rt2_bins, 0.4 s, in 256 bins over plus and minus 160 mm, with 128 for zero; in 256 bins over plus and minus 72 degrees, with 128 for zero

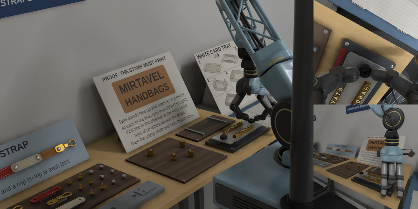R 546 -399 36, 0 0 -100, -87 -49 0, 18, tips 0 -23 158, 30 101 173, 0 19 160, -30 100 174. Base. Camera -606 1072 809, 71 -61 -35, -67 -74 -6

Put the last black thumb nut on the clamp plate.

0 128 128 125 128 128 128 250 128 128 128 128 128 128 128 128 128 128 128 128 128 128 128
